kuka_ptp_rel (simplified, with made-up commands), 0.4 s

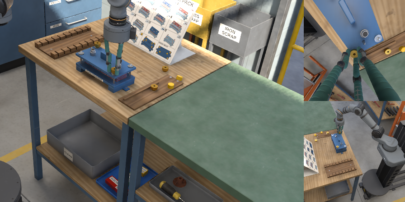R joints 53 -5 46 81 -17 62 15, 450 -449 960, 0 0 -100, 98 20 0, 26. Torso joints 818. Base. Camera -559 -1476 1812, 64 52 -57, 68 -73 10

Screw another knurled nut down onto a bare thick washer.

PTP_REL {A1 -6.59, A2 8.68, A3 0.21, A4 -0.39, A5 -0.56, A6 0.33, A7 45.25}
GRIP(16.6)
